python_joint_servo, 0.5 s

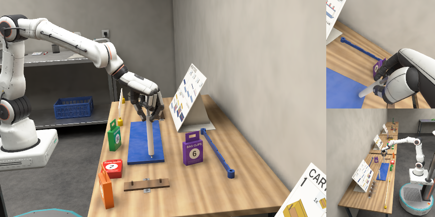R joints 27 9 101 12 41 -45, 643 -223 194, 3 1 -100, 99 -13 3, 10, tips 22 52 176, 34 83 177, 7 84 178, -14 61 80, -31 59 72. Torso joints 403. Base. Camera 607 -1439 616, 8 95 -31, 99 -10 -5
arm.servo_j([0.479, 0.163, 1.761, 0.214, 0.708, -0.783])
arm.gripper.move(0.010)
arm.move_thumb(0.022, 0.052, 0.176)
arm.move_index(0.034, 0.083, 0.177)
arm.move_middle(0.007, 0.084, 0.178)
arm.move_ring(-0.014, 0.061, 0.080)
arm.move_little(-0.031, 0.059, 0.072)
torso.move(0.403)
base.move(0.000, 0.000, 0.000)

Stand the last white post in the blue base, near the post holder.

arm.servo_j([0.483, 0.168, 1.776, 0.246, 0.684, -0.804])
arm.gripper.move(0.000)
arm.move_thumb(0.026, 0.087, 0.161)
arm.move_index(0.031, 0.067, 0.171)
arm.move_middle(0.007, 0.066, 0.169)
arm.move_ring(-0.015, 0.061, 0.080)
arm.move_little(-0.030, 0.059, 0.073)
